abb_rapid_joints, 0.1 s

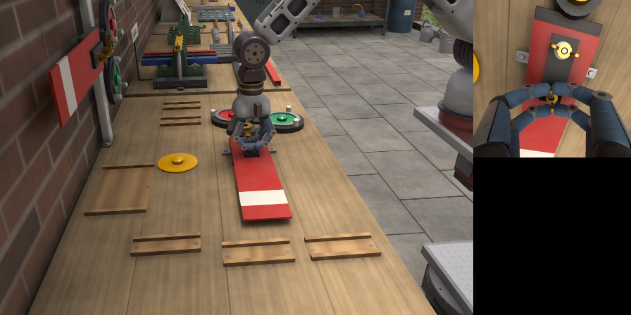R joints -5 45 90 0 45 170, 901 53 41, -1 0 -100, -97 -26 0, 0, tips 18 -9 130, 18 7 130, -18 8 131, -18 -8 130. Torso joints 404. Base. Camera 1018 1017 522, -7 -88 -47, -100 9 -1
MoveAbsJ [-4.8,45.3,90.4,0.3,44.6,169.7], vmax, fine, tool0;
g_MoveTo 0.0;
Set_thumb [18.2,-9.1,129.7];
Set_index [18.4,6.8,130.0];
Set_middle [-18.4,8.0,130.6];
Set_ring [-18.4,-7.9,129.6];
Set_torso [403.8];
Set_base [0.0,0.0,0.0];

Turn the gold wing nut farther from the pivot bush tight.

MoveAbsJ [-4.9,44.4,90.0,0.2,46.0,165.1], vmax, fine, tool0;
g_MoveTo 1.4;
Set_thumb [18.2,-9.6,129.4];
Set_index [18.4,7.1,130.3];
Set_middle [-18.4,8.1,130.8];
Set_ring [-18.4,-8.4,130.0];
Set_base [0.2,0.0,0.0];
